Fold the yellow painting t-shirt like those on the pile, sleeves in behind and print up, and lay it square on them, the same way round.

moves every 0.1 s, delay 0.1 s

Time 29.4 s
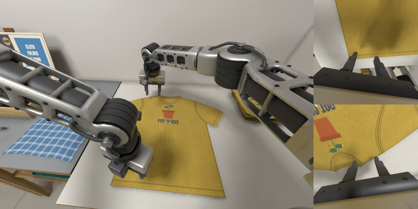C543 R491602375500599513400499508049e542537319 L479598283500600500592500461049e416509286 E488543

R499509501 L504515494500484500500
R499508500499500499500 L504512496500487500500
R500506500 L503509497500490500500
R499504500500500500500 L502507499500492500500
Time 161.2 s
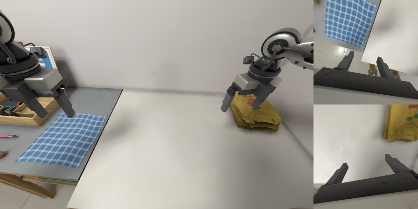C543 R569582330500600501599500515110e617532276 L426568309500600500600500500068e378515256 E488543

R461494489500497500500 L500500500500500500540
R459494488499496500500 L500500500500500500540
R459494488499496501500 L500500500500500500518
R459494488500496501500e482491524
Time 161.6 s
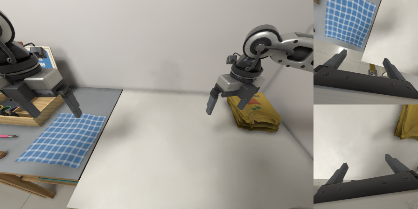C543 R552580325500600500598500521110e613531284 L426568309500600500600500500109e378515256 E488543

R459494489500496500500
R459494489500496500500
R460495489500496500500
R465495490500497501500
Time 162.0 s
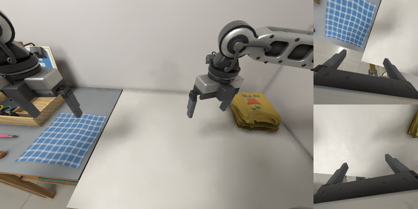C543 R534577320500600500597500526110e604527295 L426568309500600500600500500109e378515256 E488543

R471496491500497501500
R478497494
R485498496500499500500
R492499498
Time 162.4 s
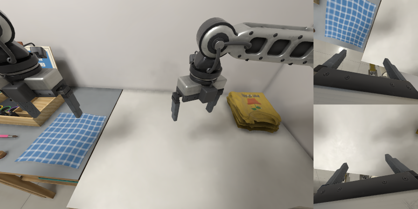C543 R523576317500600500596500530110e594525303 L426568309500600500600500500109e378515256 E488543

hold
hold
hold
hold
